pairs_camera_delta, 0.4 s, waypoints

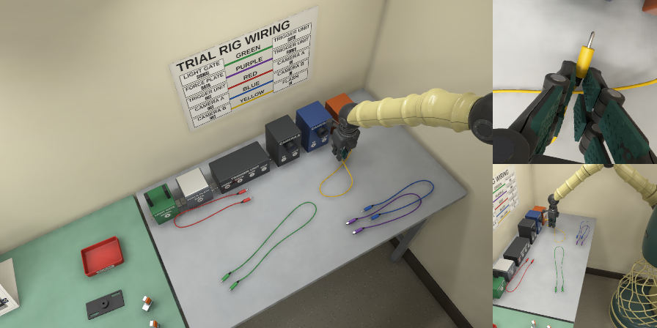R 353 -43 1436, 4 49 87, 90 -39 18, 11. Base. Camera 1264, -7 -55 -83

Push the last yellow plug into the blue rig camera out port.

position x=-7 y=-6 z=+16 rotation rx=+0.5 ry=-1.5 rz=-2.1 grip=-11 | base forward=+0 left=+0 turn_left=+0.0
